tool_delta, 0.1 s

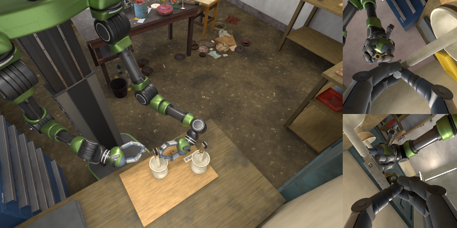R -141 815 417, 93 0 37, -33 -43 84, 0, tips 0 -5 145, 12 5 146, -12 3 145. L -53 872 413, -91 -6 -41, 22 76 -60, 0, tips 0 9 144, 12 -6 146, -12 -8 146. Base. Camera 1890, -1 80 60, 100 1 0

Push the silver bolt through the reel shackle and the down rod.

R500500500500500500501t500509496i500487493m500495498 L500500504t500491496i500509496m500510495 B500500500
